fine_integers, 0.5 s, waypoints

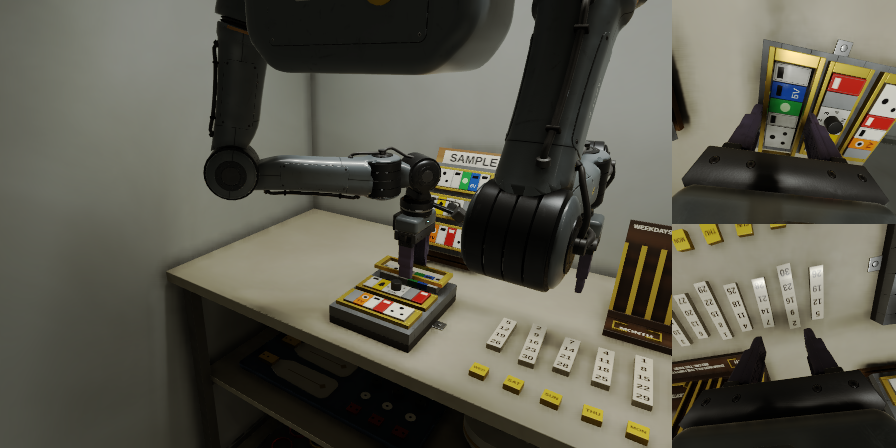R 241 -240 133, 0 -1 -100, 0 100 -1, 55. L 246 42 76, 0 0 -100, -100 0 0, 58. Base. Camera -553 -328 500, 76 55 -35, 58 -81 -1
24095,-24034,13257,-73,31380,-119,5468,24611,4209,7590,-22159,22245,19,5768,0,0,0

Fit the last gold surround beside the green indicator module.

24097,-24032,13260,-73,31380,-119,5468,24702,4393,6759,-22613,22697,976,4791,-19,-7,4
